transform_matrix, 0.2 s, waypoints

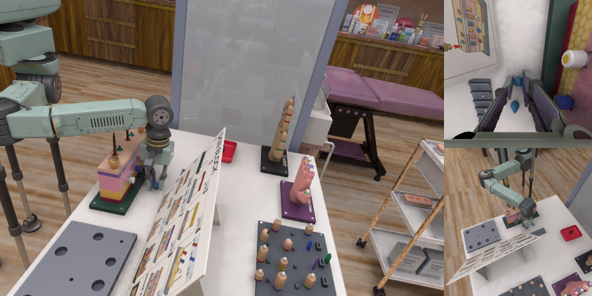R 713 -144 20, 0 0 -100, -100 -9 0, 17. Camera 986 -801 622, -12 84 -53, 96 23 14
matrix: 0.089 -0.996 -0.003 0.713 -0.996 -0.089 0.001 -0.144 -0.001 0.003 -1.000 0.020; gripper: 0.017

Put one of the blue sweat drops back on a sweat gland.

matrix: 0.089 -0.996 -0.001 0.714 -0.996 -0.089 0.001 -0.143 -0.001 0.001 -1.000 0.029; gripper: 0.013
